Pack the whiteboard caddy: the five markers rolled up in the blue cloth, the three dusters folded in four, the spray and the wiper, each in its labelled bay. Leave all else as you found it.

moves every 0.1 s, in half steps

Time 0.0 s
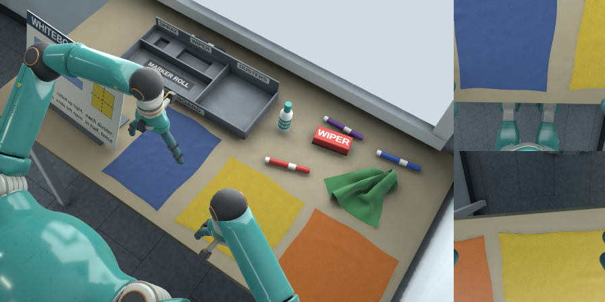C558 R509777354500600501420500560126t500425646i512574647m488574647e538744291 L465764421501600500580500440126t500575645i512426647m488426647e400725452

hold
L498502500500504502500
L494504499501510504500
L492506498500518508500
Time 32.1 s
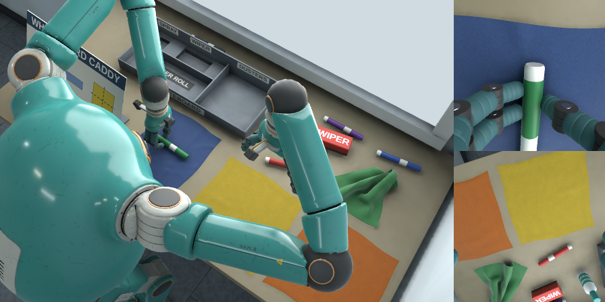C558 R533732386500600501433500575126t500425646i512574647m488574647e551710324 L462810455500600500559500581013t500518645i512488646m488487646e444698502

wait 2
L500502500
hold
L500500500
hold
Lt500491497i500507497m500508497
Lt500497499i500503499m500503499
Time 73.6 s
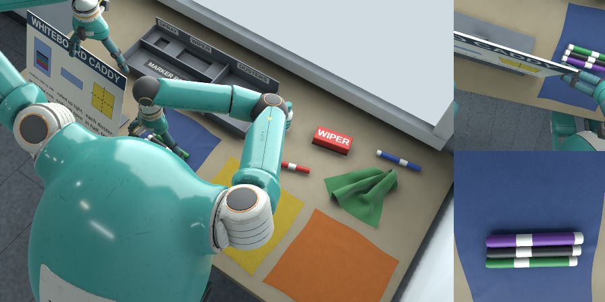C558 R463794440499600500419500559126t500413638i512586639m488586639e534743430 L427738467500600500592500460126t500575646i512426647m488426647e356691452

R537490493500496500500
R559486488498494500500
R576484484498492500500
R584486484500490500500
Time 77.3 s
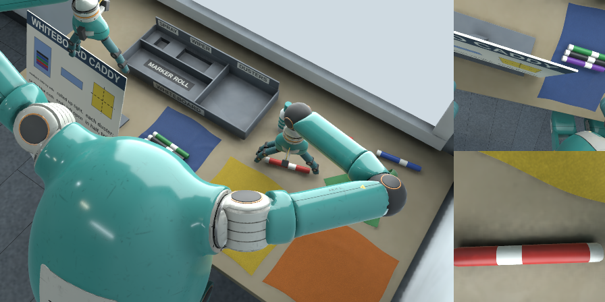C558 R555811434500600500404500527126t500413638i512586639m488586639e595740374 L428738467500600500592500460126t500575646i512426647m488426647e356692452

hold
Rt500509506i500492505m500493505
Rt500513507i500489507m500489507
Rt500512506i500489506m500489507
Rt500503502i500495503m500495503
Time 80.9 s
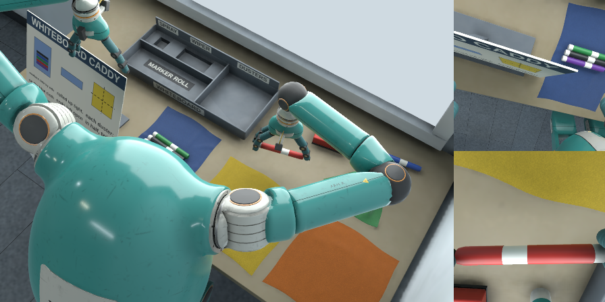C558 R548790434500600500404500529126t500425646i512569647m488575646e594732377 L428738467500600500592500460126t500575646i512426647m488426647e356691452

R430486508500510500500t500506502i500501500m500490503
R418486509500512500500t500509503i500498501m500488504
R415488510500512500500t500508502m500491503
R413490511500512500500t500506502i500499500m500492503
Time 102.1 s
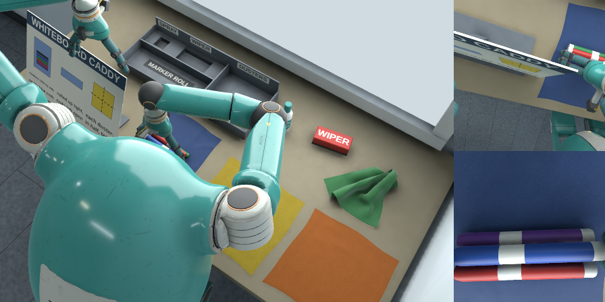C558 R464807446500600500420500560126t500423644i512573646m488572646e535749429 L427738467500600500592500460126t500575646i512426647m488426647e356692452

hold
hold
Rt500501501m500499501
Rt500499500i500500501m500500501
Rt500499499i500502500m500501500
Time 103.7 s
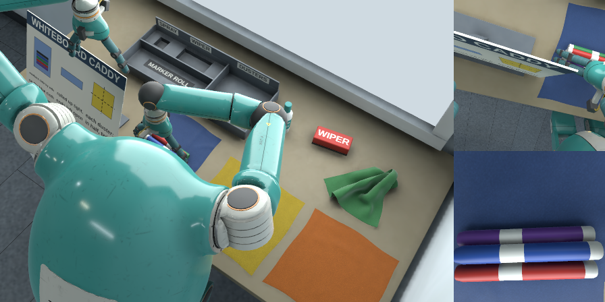C558 R464807446500600500420500560126t500412638i512586639m488586639e535749428 L427738467500600500592500460126t500575646i512426647m488426647e356692452

R500498500
R500492500
R500482500
R500470498
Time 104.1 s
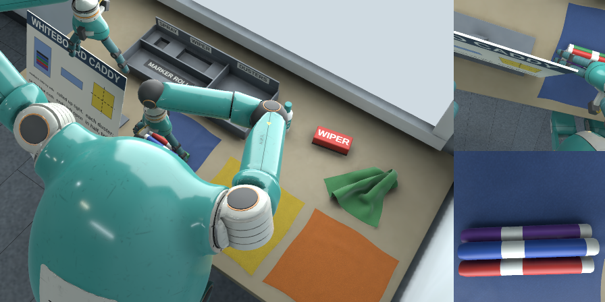C558 R464804446500600500420500560126t500412638i512586639m488586639e535748429 L427738467500600500592500460126t500575646i512426647m488426647e356692452

R501454496
R501444496
R503444495
R504454493
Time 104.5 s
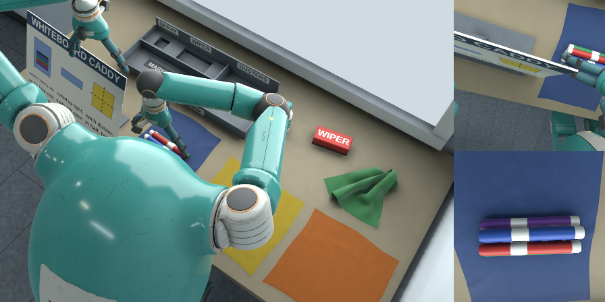C558 R464792445500600500420500560126t500412638i512586639m488586639e535743430 L427738467500600500592500460126t500575646i512426647m488426647e356692452

R503474497
hold
R500500500
hold
R502500500t500504503i500496503m500494503
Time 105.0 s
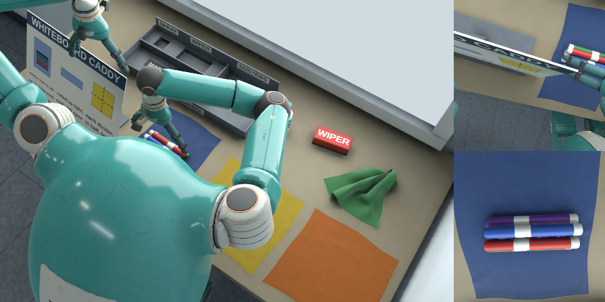C558 R464790445500600500420500560126t500412638i512586639m488586639e536741430 L427738467500600500592500460126t500575646i512426647m488426647e356692452

R508496502500494500500t500512507i500488507m500488507
R517492504500486500500t500502501i500498501m500498501
R530486505500480500500t500505502i500496502m500496502
R539482508500474500500t500502501i500496502m500496502
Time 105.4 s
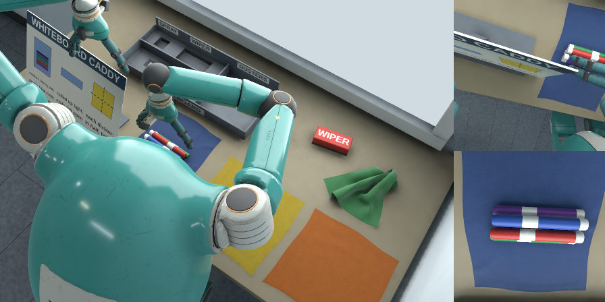C558 R469788446500600500413500550126t500419642i512580643m488579643e539740430 L427738467500600500592500460126t500575646i512426647m488426647e356692452

R543482509500470500500t500502502i500496503m500496503
R541482510498470500500t500502502i500497502m500497502
R541482510498470500500t500504502i500497502m500497502
R541482508500470500500t500502501
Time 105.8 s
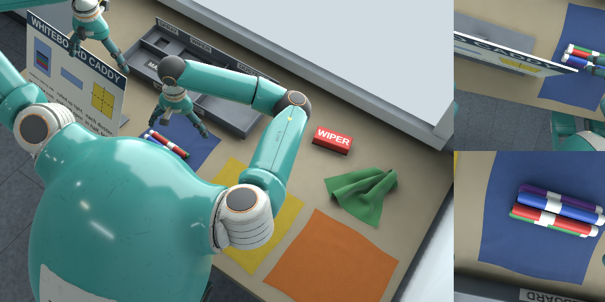C558 R479784448500600500404500528126t500423644i512576646m488575646e547737427 L427738467500600500592500460126t500575646i512426647m488426647e356692452

R541480508500470500500t500507503i500493503m500493503
R541480508500472500500t500501501i500498501m500498501
R543482511500472500500i500501500m500501500
R541484510498472500500i500502499
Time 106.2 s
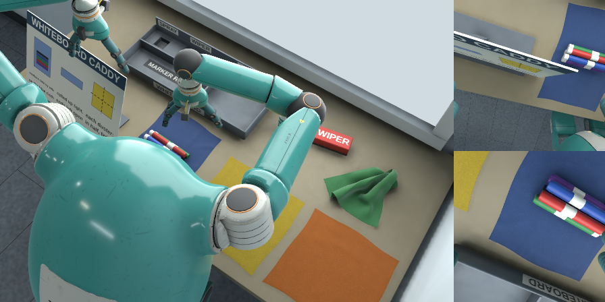C558 R488779450500600500400500506126t500425646i512574647m488573647e555734424 L427738467500600500592500460126t500575646i512426647m488426647e356692452

R532486506498476500500
R522488503500484500500e516484492
R512494503500492498500
hold
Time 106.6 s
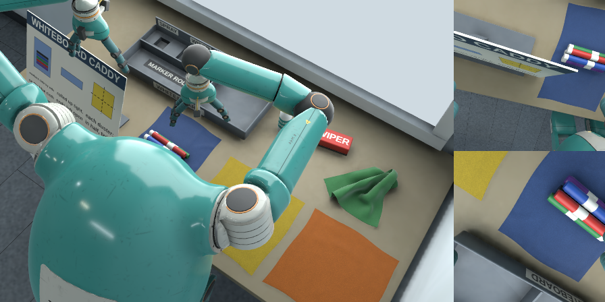C558 R492777450500600500400500495126t500424646i512574647m488574647e559731422 L428738467500600500592500460126t500575646i512426647m488426647e356692452

R500500500500500500500
R500500500
B499500500
B493504495
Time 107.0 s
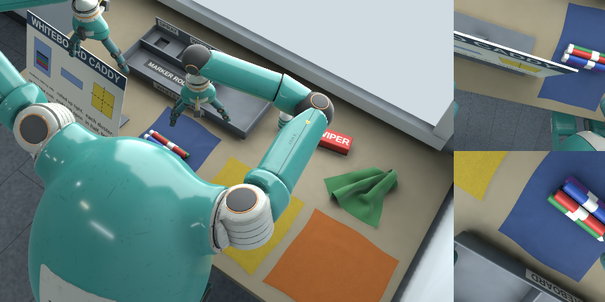C558 R492778450500600500400500496126t500424645i512574647m488574647e559731422 L428738467500600500592500460126t500575646i512426647m488426647e356692452

B481511484
B469519473
B459526465
B453531460
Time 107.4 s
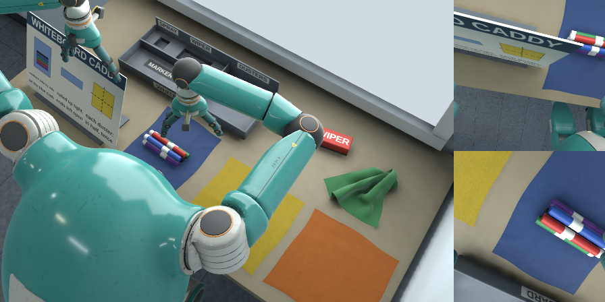C558 R485777437500600500400500504126t500424645i512574647m488574647e551731407 L423738460500600500588500452126t500575646i512426647m488426647e351692452

B452531458
B456529461
B463524467
B473517476
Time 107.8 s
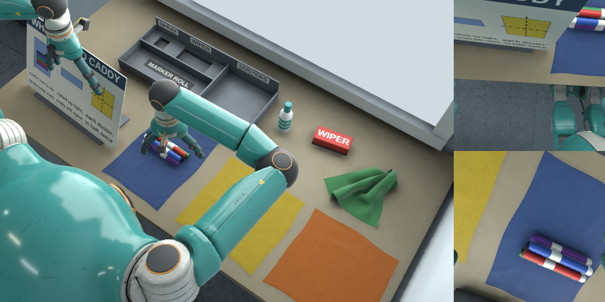C558 R474777422500600500401500515126t500424645i512574647m488574647e536731384 L414738452500600500582500443126t500575646i512426647m488426647e342692452

B485509487
hold
hold
hold
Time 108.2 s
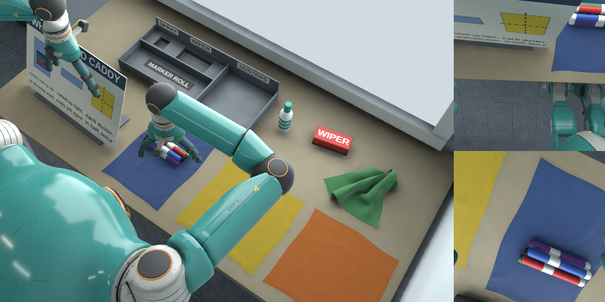C558 R474778421500600500401500517126t500424645i512574647m488574647e533731379 L414738451500600500581500441126t500575646i512426647m488426647e341692452

hold
hold
hold
hold
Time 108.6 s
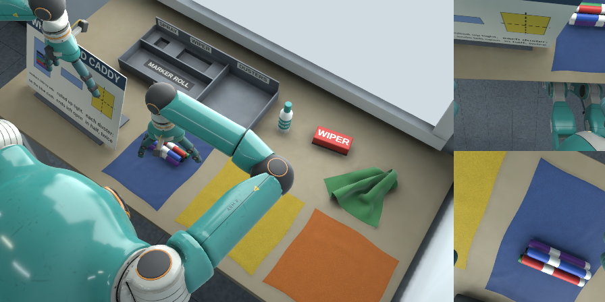C558 R474777421500600500401500517126t500424645i512574647m488574647e533731379 L414738451500600500581500441126t500575646i512426647m488426647e341692452

hold
hold
hold
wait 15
R505500505500496500500t500505500i500496500m500496500 L512500511500506500500t500496500i500504500m500504500
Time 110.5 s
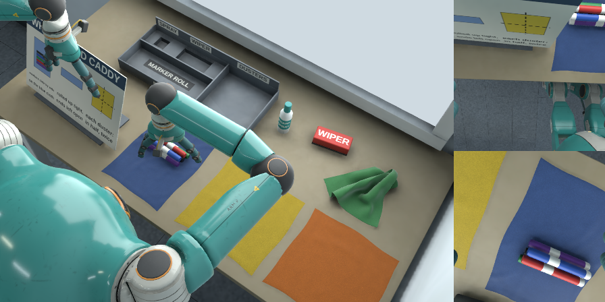C558 R474777421500600500401500516126t500425646i512574647m488574647e533731379 L414738451500600500581500441126t500575646i512426647m488426647e341692452

R511500513500490500500t500512500i500488500m500488500 L523500522500514500500t500488500i500512500m500512500
R519502521500484500500t500512500i500488500 L537500534500524500500i500512500
R522504526500480500500t500510500i500489500m500491499 L547500543500530500500t500491499i500511500m500510499
R524506529500478500500t500507500i500489500m500491499 L549502543500532500500t500494499i500511499m500510499
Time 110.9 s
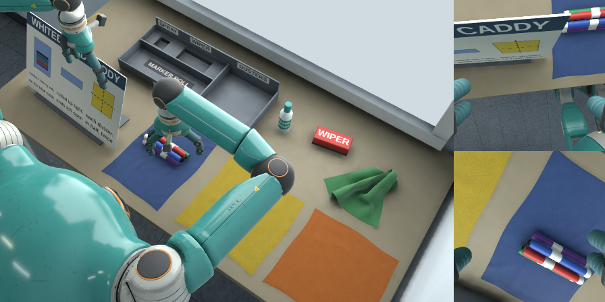C558 R478778426500600500400500503104t500439646i512559647m488560647e533731379 L423738459499600500568500427104t500561646i512441647m488440647e348689455

R524506529500478500500t500505500i500489500m500490500 L549502543500532498500t500494500i500511500m500511500
R522506528500478500500t500505500i500489500m500489500 L548500541500532498500t500494500i500512500m500512500e546486513
R520506528500478500500t500506500i500489500m500488500 L547500536500532500500t500493500i500513500m500513500
R520508526500478500500t500507500i500489500m500489500 L545500534502532500500t500492500i500512500m500512500
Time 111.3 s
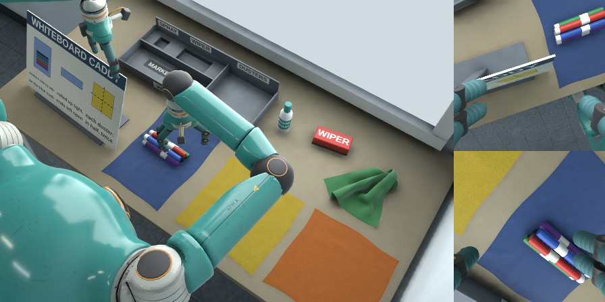C558 R483779432500600500401500487084t500446646i512546647m488547647e533731379 L433738468499600499548500412081t500554646i512456647m488455646e359687459

R520508526500478500500t500508500i500488500m500489500 L543502533500532498500t500492500i500512500m500512500
R519510525500478500500t500509500i500488500m500488500 L542500531500532498500t500492500i500512500m500512500
R517510525500478500500t500509500i500488500m500488500 L541500527500532498500t500491500i500512500m500512500
R519510525502478500500t500509500i500488500m500488500 L539504524500532500500t500491500i500510500m500511500
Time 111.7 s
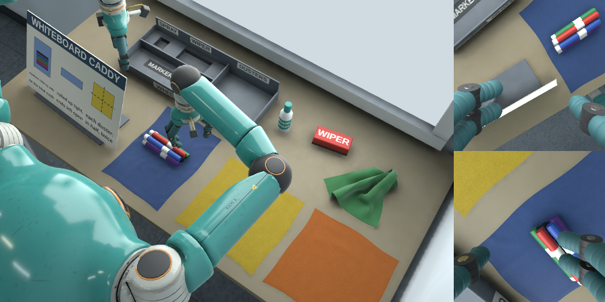C558 R487781437500600499405500470059t500456646i512532647m488533647e532732380 L442738475500600499525499403057t500544646i512470647m488469647e368687462

R519510525502480500500t500509500i500494500m500495500 L539506524500532500500t500491500i500505500m500505500
R517510523500480500500t500511500i500495500m500494500 L541512525500532498500t500488500i500504500m500505500
R515510522500478500500t500512500 L542520523502532499500t500488500e542502506
R515512522500478500500t500502499i500497499m500497499 L542528523502532500500t500499500i500502500
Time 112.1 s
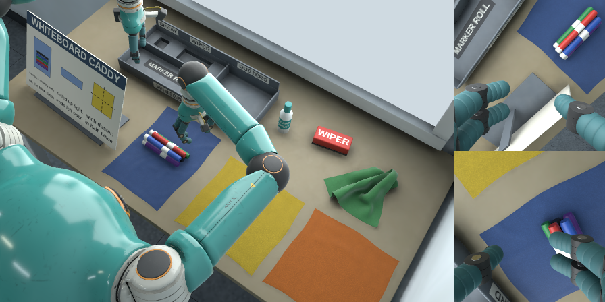C558 R491784443500600500411499455040t500469646i512525647m488526647e530732381 L451741480500600500501500400039t500530646i512475647m488475647e378688464

R515514522500478498500t500505499i500495499m500494499 L543532519500532500500t500496499i500504499m500505499
R513516522500478498500i500499499m500498499 L539542516500532498500i500501500m500501500
R513516524500478500500t500509498i500496499m500496499 L534544512500532498500t500493499i500502500m500502500
R513518524500478500500t500503500i500502500m500502500 L529546507500532500500t500497500i500498500m500498500
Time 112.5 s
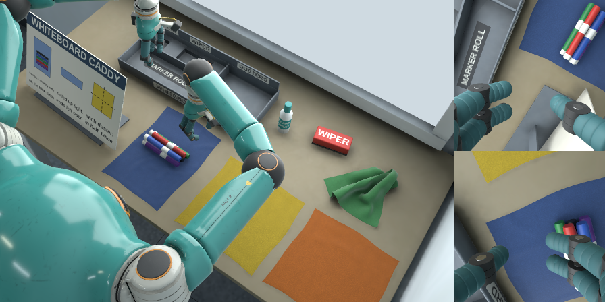C558 R494787448500600499420500440031t500474645i512522646m488523646e528733383 L460750483500600500476500403033t500527645i512477646m488477646e387692466

R511518521502478500500t500502500i500499500m500499500 L524550502500532500500m500498500
R509518521502478500500t500499501i500503501m500502501 L517556496500530498500
R509520521500480500500 L515562491500530498500
R509522521500478500500 L511574488500530500500e515526508
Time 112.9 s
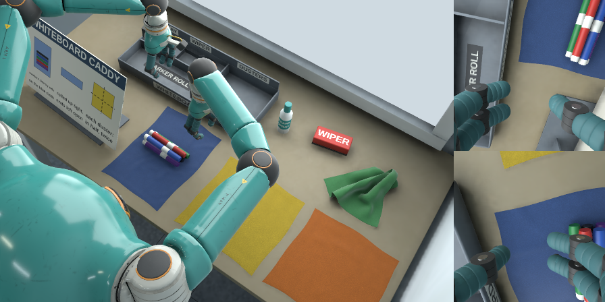C558 R496792452500600500431500428034t500474645i512524647m488524647e525734385 L464763482500600500454500411035t500527645i512475646m488475646e391698468

R509522521500478500500 L508582485500528500500e510526509
R506518516500484500500 L505572487500524500500
R503512513500488500500 L502554490500518498500
L501530496
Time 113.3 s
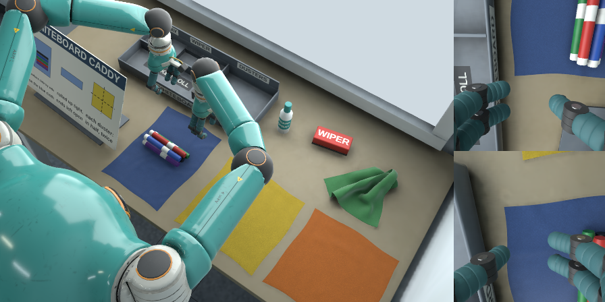C558 R497795456500600499440499420034t500474645i512525647m488524647e522736387 L465778480500600500440500420035t500527645i512475646m488475646e393703469

L499510498500502500500
hold
L500498500
hold
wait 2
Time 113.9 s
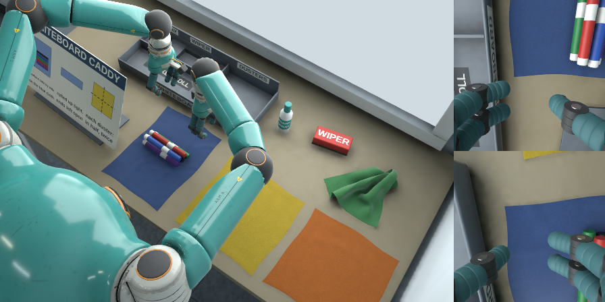C558 R497795456500600500440500420034t500474645i512525647m488524647e522736387 L465778480500600500440500420035t500527645i512475646m488475646e393704469

L501498502
hold
hold
hold
Le503488497
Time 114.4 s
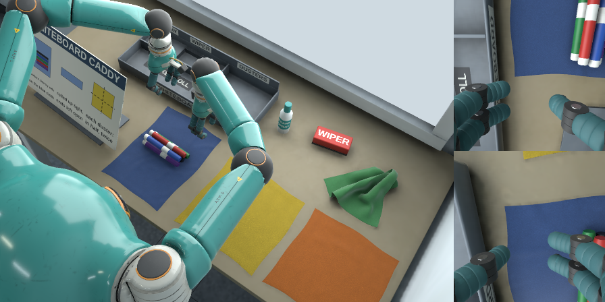C558 R497795456500600500440500420034t500474645i512525647m488524647e522736387 L465778480500600500440500420035t500527645i512475646m488475646e393704469

Le508470492
Re500500502 L500500498e512460486
Le516462485
Le514460483
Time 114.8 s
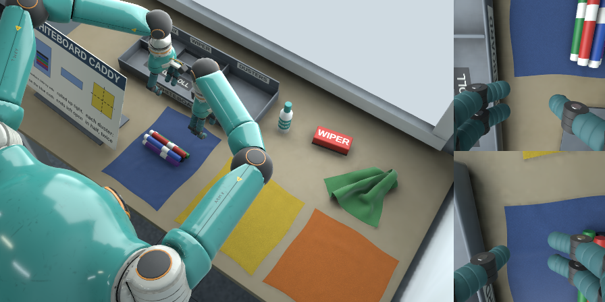C558 R497795456500600499440499420034t500474645i512525647m488524647e522736387 L465778480500600500440500420035t500527645i512475646m488475646e396697467

L500498502e521458481
Le524460479
Le522460477
Le524464477
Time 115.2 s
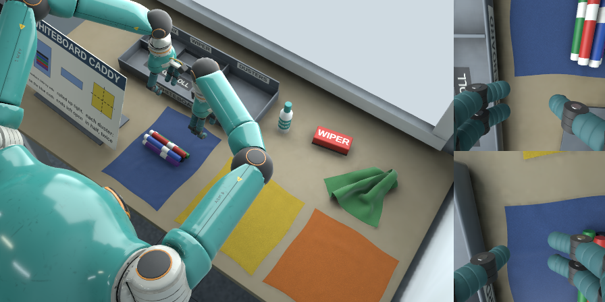C558 R497795456500600500440499420034t500474645i512525647m488524647e522736387 L465778480500600500440500420035t500527645i512475646m488475646e400688462

Le527466476
Le519474480
hold
hold
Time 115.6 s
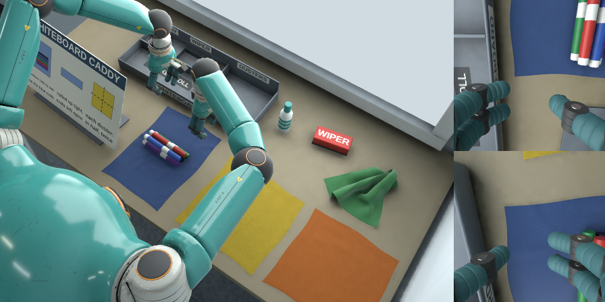C558 R497795456500600500440500420034t500474645i512525647m488524647e522736387 L465778480500600500440500420035t500527645i512475646m488475646e404683459

hold
R502512499 L500516500
R507526498 L500536500e500530516
R507536496 L502554499e498548526
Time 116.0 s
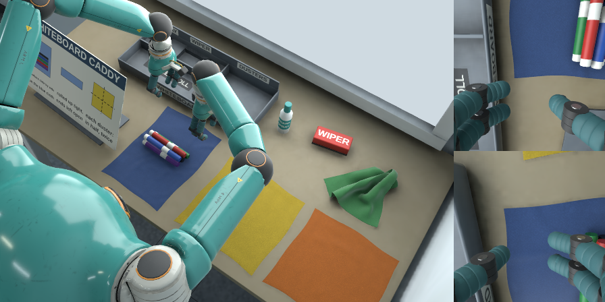C558 R498798455500600500440500420034t500474645i512525647m488524647e523737387 L465781480500600500440500420035t500527645i512475646m488475646e404685460

R507540496 L502564499e495556528
R505538497 L502564500e499552522
R503532497 L500564498
R500522498 L502554499
